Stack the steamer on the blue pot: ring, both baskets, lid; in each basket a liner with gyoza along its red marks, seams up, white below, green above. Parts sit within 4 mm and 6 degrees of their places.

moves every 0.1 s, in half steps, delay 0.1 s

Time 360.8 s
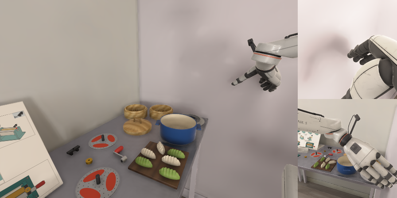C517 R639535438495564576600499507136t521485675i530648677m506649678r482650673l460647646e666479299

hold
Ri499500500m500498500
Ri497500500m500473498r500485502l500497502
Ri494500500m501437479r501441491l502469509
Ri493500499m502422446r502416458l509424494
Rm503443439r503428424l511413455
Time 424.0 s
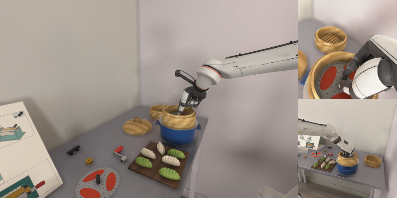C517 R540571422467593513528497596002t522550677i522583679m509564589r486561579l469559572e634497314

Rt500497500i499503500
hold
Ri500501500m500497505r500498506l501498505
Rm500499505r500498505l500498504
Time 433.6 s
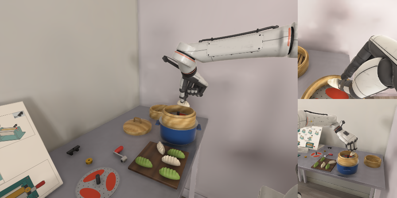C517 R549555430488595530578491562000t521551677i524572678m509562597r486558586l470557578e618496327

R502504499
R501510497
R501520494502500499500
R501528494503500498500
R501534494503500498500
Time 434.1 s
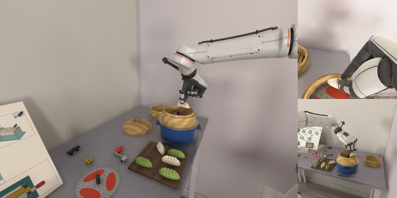C517 R549558430488595530578491562000t521551677i524572678m509562597r486558586l470557578e618496327

R501536494
R501536497502500499500
R502532499
R502524499
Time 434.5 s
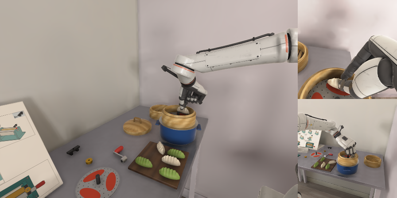C517 R549565429489594532578488561000t521551677i524572678m509562597r486558586l470557578e618496327

R502514499
hold
hold
Rt501505499
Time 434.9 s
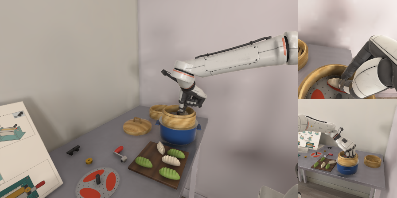C517 R549569429489594532578488561000t521551677i524572678m509562597r486558586l470557578e617496327

Rt500502499
Rt500499500i500501500
Rt500499500i500502501
Rt500499500i499504501
Rt500499500i499505502
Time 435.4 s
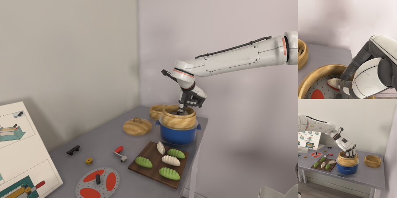C517 R549569429489594532578488561000t522548678i524572678m509562597r486558586l470557578e617496327

Rt500496500i498510502m500500501r500500501l500500501
Rt500497499i498516501m500500504r500500503l500500502
Rt500500499i499508500m500500503r500498504l500498504
Rt500503500i500501499m500500503r500498504l501498504
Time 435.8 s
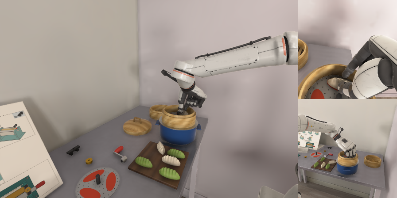C517 R549569429489594532578488561006t521545677i522583679m509562600r486558588l469557580e617496327

Rt500505500i501497499m500500503r500500503l501499503
R500496500t500506500r500500503l501500502
R500494500i500499500m500500503r500501502l500501502
Rm500500502r500500502
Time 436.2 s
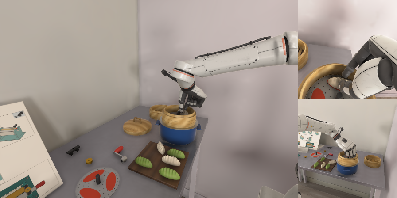C517 R549569429489594532578488561000t522551677i523581678m509562603r486557592l470555584e617496327

hold
R503498501
hold
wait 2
R502486499
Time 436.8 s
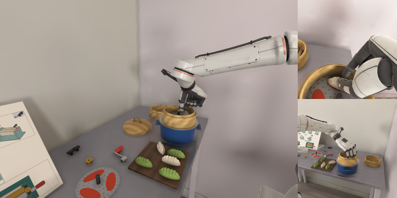C517 R549569429489594532578488561000t522552677i523581679m509562605r486557594l470556585e617496327

R501470497
R498450485498498501500
R492440468497494499500
R483454438496490500500
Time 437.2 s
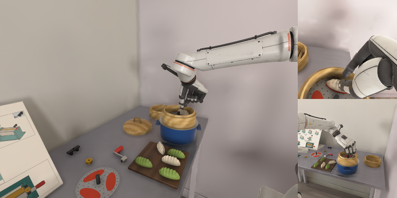C517 R548561427489594531577489562000t522552677i523581679m509562605r486557594l470556585e619496326

R471478412494488501500
R467494398495486503500
R467502398494486501500
R469506397492486503500
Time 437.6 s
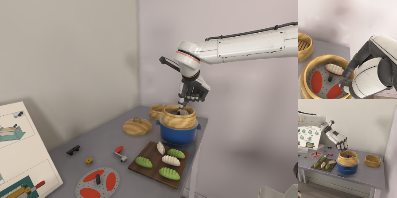C517 R541556408485595527571491569000t522552677i523581679m509562605r486557594l470556585e625496323

R469510397492486503500
R468514400493486504500
R467518398492486503500
R472532405492486503500
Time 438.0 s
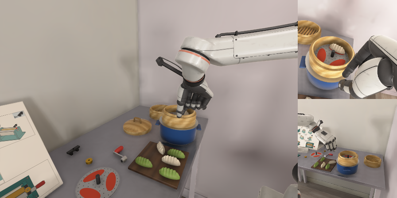C517 R534558386481595523564495576000t522552677i523581679m509562605r486557594l470556585e629496322

R473548411491484505500
R476568423491484505500
R481580439493486504500
R488588458493488504500
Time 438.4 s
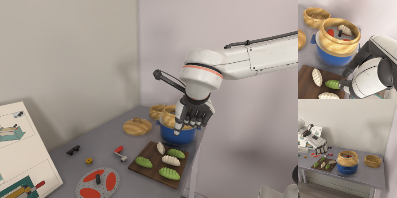C517 R528570368477596517556499583000t522552677i523581679m509562605r486557594l470556585e631496323

R494586475493488504500
R499564491495490503500
R502542496497494502500
R503518501
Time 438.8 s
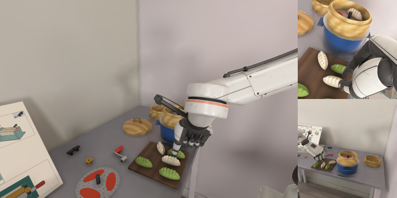C517 R526586362473596513550502587000t522552677i523581679m509562605r486557594l470556585e630496323

hold
R503500501
hold
hold
hold
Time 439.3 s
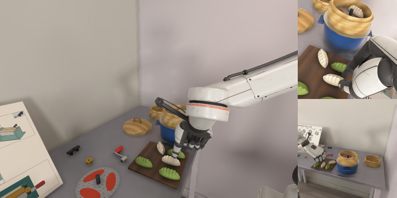C517 R526587362473596512549503587000t522552677i523581679m509562605r486557594l470556585e630496323

R497506507t500496500i500504500
R492514514
R486524523498498501500
R485532526
R491532520
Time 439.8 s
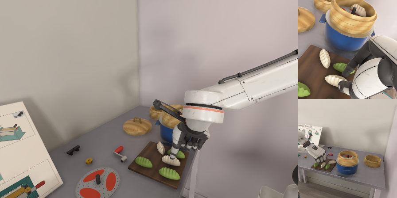C517 R524590365473596511549504587003t521549677i523585679m509562605r486557594l470556585e627496323

R497524507
R501512502
hold
hold
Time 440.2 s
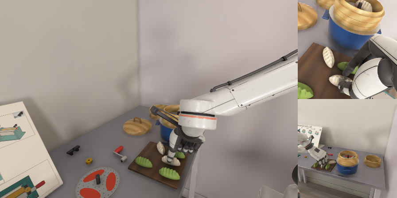C517 R523596367473596511548504587004t521548677i523585679m509562605r486557594l470556585e624496323

hold
Rt500506500i500494500
hold
Rt500506500i501493500
Rt500505500i501493500
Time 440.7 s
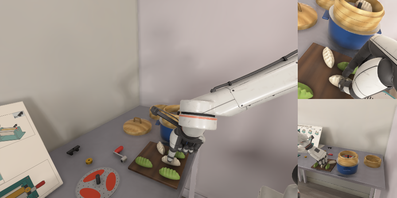C517 R523596367472595511548504587000t521552677i523581679m509562605r486557594l470556585e624496323

Rt500501499i501496499
Rt500504498i500495497m500500498r500501498l500500498
Ri500496498m500500496r500500496l501500496
Ri500499498m500500495r500500496
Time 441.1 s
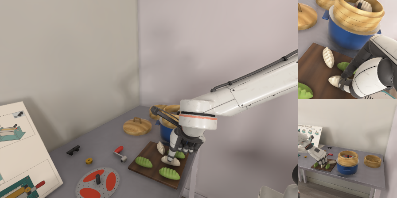C517 R523595367472595511548504587000t521552677i523576679m509562605r486557594l470556584e624496323

Rm500500495r500500496l501501496
hold
Ri501496499m500500497r500501497l500501498
R503492501
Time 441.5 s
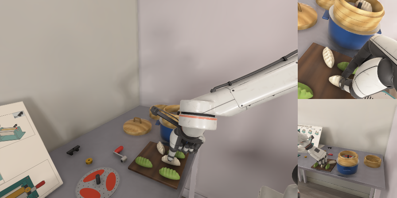C517 R523596367472596511548504587000t522555676i523578678m509562599r486557588l470557580e624496323

R503482501
R502462503500496500500
R504440510500488500500
R511424521498482501500
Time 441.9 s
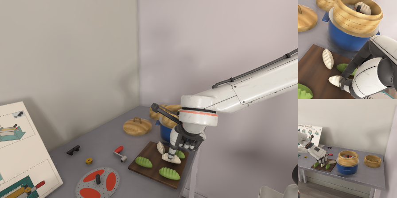C517 R523592367472595511547504588000t522555676i523578679m509562597r486558587l470557579e626496323

R517414534498478501500
R522416547498476501500
R527420559498476501500
R530428568498476501500
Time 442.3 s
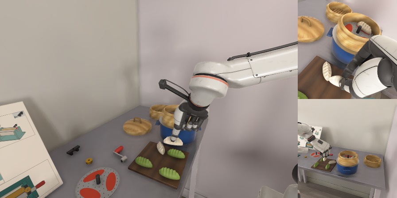C517 R526574374471596505533506594000t522555676i523578678m509562597r486558587l470557579e639497321

R531436573500478500500
R533440576501478502500
R534444578501478502500
R534450582501478502500
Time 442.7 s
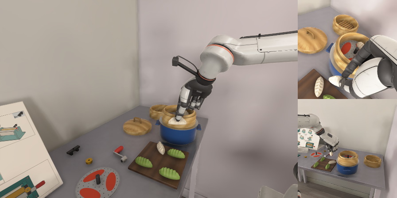C517 R532560389470595497515508599000t522555676i523578678m509562597r486558587l470557579e645499313

R536458586500478500500
R535474584500478500500
R532498574503480501500
R521518553503486501500
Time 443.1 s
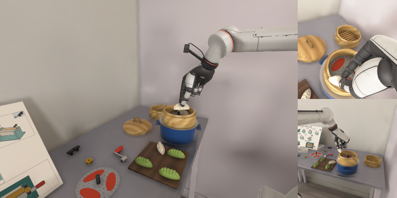C517 R540551406471595490497510600000t522555676i523578678m509562597r486558587l470557579e639499309

R511526526500492500500
R503522508500496500500
R500510500
hold
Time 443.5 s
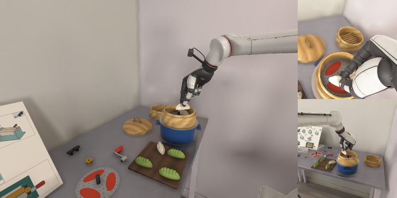C517 R543555413472595488489510599000t522555676i523578678m509562597r486558587l470557579e635498309

hold
hold
hold
R502506499
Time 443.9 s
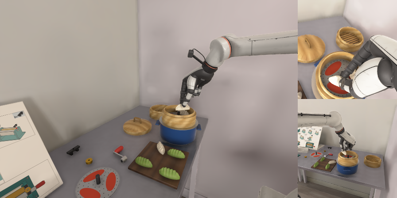C517 R543555413472595488489509599000t522555676i523578678m509562597r486558587l470557579e636498309

R502512499
R500522500
R500530500
R500536500500498500500
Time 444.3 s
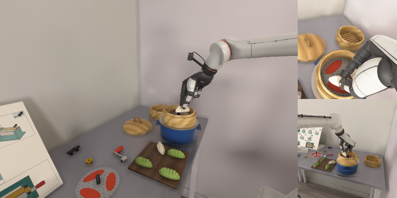C517 R543559413472595488489509599000t522555676i523578678m509562597r486558587l470557579e636498309

R501538502
R503538501
R502534499
R502522499
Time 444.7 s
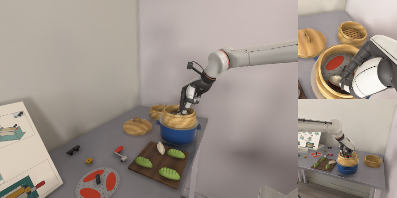C517 R543567413472595488488509599000t522555676i523578678m509562597r486558587l470557579e635498309

R500514500
hold
hold
hold
Rt501502500i500497499l500500499
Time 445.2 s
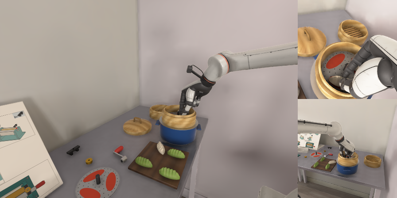C517 R543570413472595488488509599000t522555676i523578678m509562597r486558587l470557579e635498309

Rt500501500i500499500l500500499
R502500499t500499500i500501500l500500501
Rt500499500i500502500l500500501
Rt500498500
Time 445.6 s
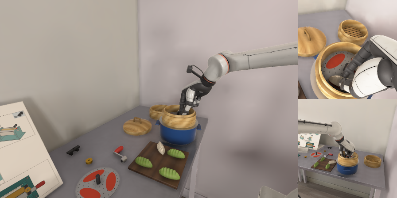C517 R543570413472595488488509599000t522554676i523578679m509562597r486558587l469557578e635498309

hold
hold
R502496499t500500499i500501500
R501494497t500502499i500502500
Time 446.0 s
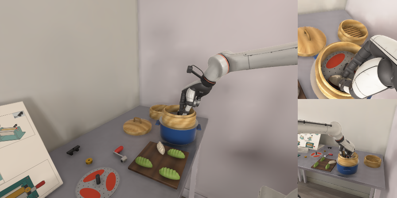C517 R543570413472595488488509599000t522552676i523579678m509562597r486558587l469557579e635498309

Rt500502500
Rt500501500m500500501r500500501l501500501
Rt500499501m500500503r500500503l501500502
hold
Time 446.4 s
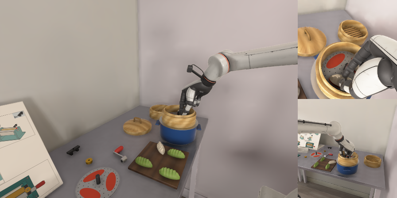C517 R543569413472595488488509599000t522554676i523581678m509562598r486558587l469557579e636498309

R503498501m500500503r500500503l500499502
R502486499i499500500m500500503r500500503l500499502
R500472500m500500503l500500502
R500456500504492500500m499500503r499500503l500500502
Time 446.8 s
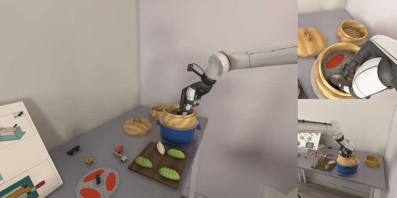C517 R543567413472595488488509599000t521552677i523581678m509562602r486558591l469556582e636498309

R498446497509486499500m499500503
R492446491514478500500l501499501
R485458483517470501500l501499501
R475470475517466501500
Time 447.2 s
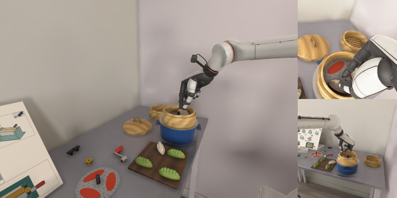C517 R542557412473596492475501597000t522552677i523581678m508562605r486557593l470556584e637499307

R469484472517468501500
R465498470519468500500
R464506468519468500500
R464512468518468498500
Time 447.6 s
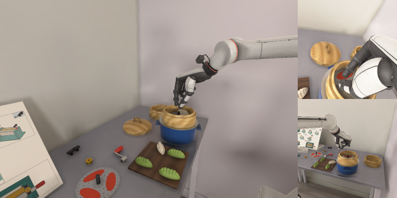C517 R535554406476597500452488587000t522552677i523581678m508562605r486557594l470555585e641500305

R467514469516468499500
R467520469515466498500
R468522471517466497500
R470528474517468497500
